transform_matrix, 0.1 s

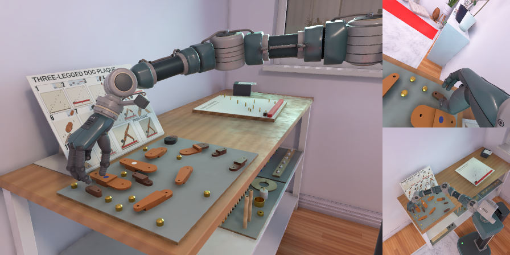R 578 -543 61, -1 1 -100, 100 8 -1, 26, tips 15 26 124, 23 68 125, 7 67 125, -10 40 66, -21 39 59. Base. Camera 841 43 368, -67 -68 -31, -71 70 0
matrix: -0.084 0.996 -0.010 0.578 0.996 0.084 0.007 -0.543 0.008 -0.010 -1.000 0.061; gripper: 0.026; thumb: 0.015 0.026 0.124; index: 0.023 0.068 0.125; middle: 0.007 0.067 0.125; ring: -0.010 0.040 0.066; little: -0.021 0.039 0.059
base: 0.000 0.000 0.000

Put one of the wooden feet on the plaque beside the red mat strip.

matrix: -0.082 0.997 -0.006 0.579 0.997 0.082 0.004 -0.542 0.005 -0.006 -1.000 0.057; index: 0.023 0.067 0.125; ring: -0.010 0.040 0.067
